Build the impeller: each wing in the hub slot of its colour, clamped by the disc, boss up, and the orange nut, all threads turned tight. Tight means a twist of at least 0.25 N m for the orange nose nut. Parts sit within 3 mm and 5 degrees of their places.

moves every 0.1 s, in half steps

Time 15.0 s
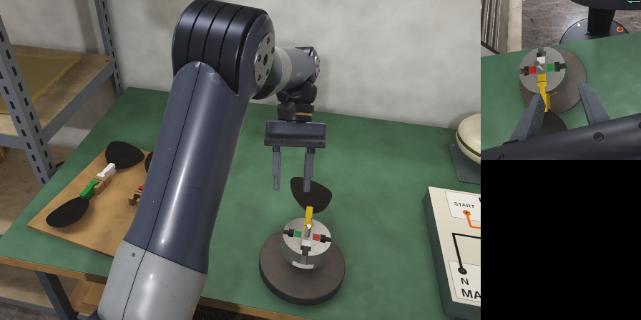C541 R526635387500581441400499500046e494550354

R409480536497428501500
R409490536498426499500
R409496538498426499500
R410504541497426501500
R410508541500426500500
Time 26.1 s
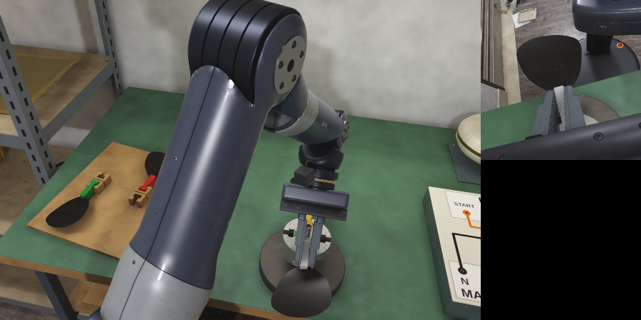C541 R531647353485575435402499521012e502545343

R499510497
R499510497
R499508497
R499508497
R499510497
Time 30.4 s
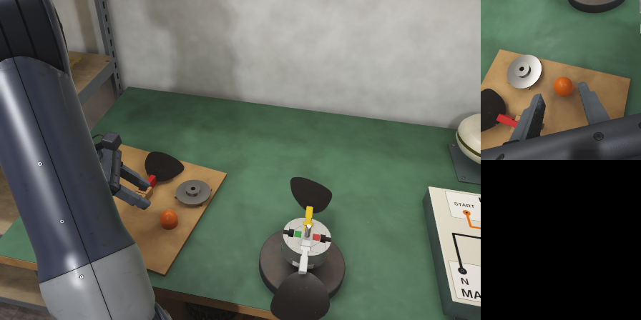C541 R454649397564575515524498403046e444542341

R404522554500426500500
R402524553501426503500
R403524551501428503500
R406526548499430502500
R421522539499440502500
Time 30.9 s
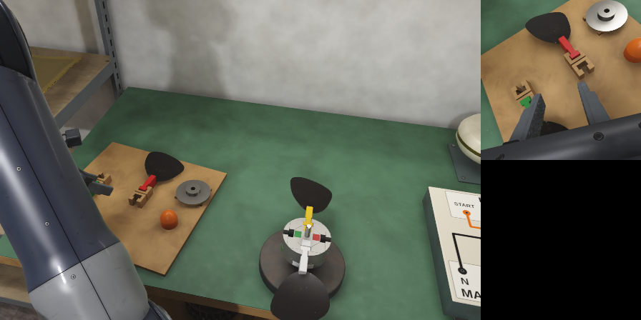C541 R426656411541575552580498440046e435545340

R441518529501454503500
R461512520501468503500
R476508514499482502500
R490502507499492502500
hold
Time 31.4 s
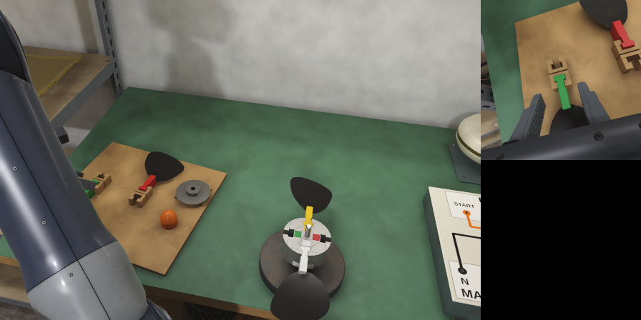C541 R416659416525575561593499464046e433547342

hold
hold
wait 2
R504500502
hold
hold
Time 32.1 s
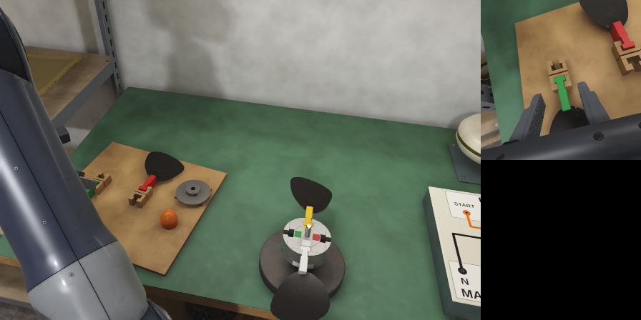C541 R416659416524576561593499464046e434547342

hold
R504506502502500501484
R505514504
R505522504
R503524503
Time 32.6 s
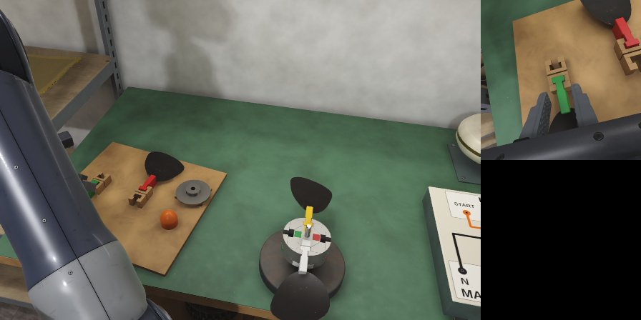C541 R417663417524575561593499464030e432548344

R503524503499500502500
R502518501
hold
hold
hold
R503500499502500501470
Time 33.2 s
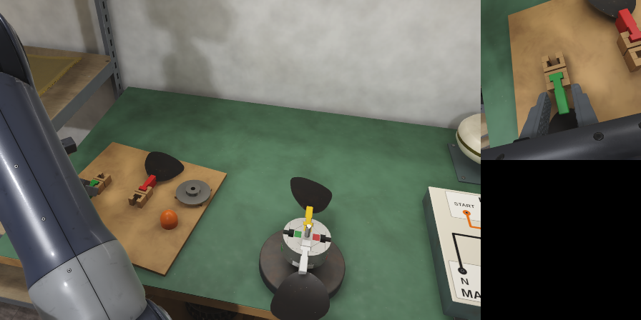C541 R417666418524576561593500464030e431551346

hold
hold
hold
hold
hold
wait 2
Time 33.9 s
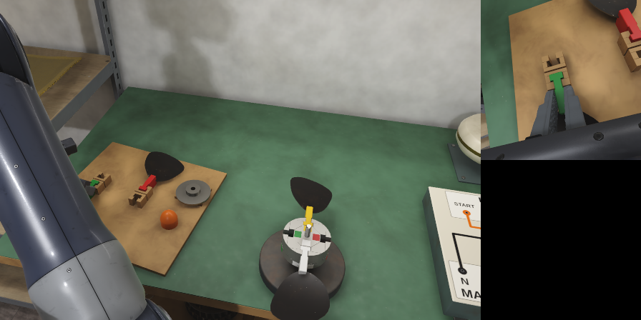C541 R417666418523575562593501464012e431551346

R503484499
R503470499
R505456498
R514446493500502500500
R540434485500510500500
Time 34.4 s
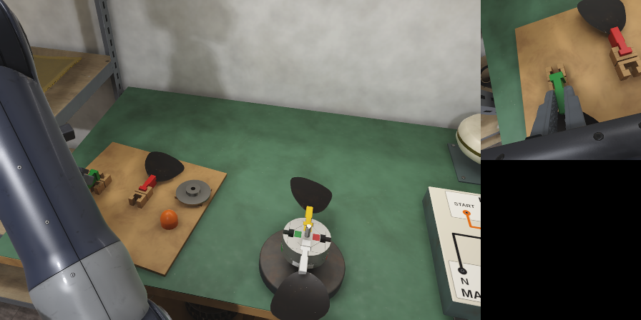C541 R419656417524575561593501463012e435546342

R566432475500518500500
R588438465500530500500
R601448460498540499500
R609458457498544499500
R613466454501546498500
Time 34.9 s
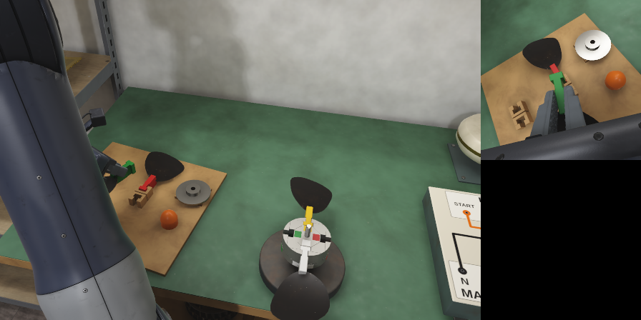C541 R445641407542576550576501435012e449536330

R615474453501546498500
R613480452498546499500
R613484452500546500500
R613488452500544500500
R614490450500544500500
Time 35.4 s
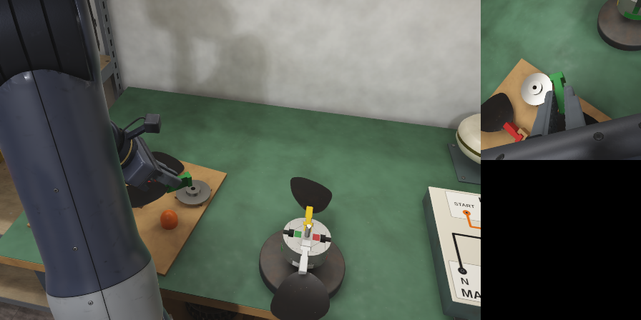C541 R475637394558576528543500410012e460531323

R614494450500546500500
R612498449499546497500
R612502449499546497500
R612506449500546500500
R607508451500544500500
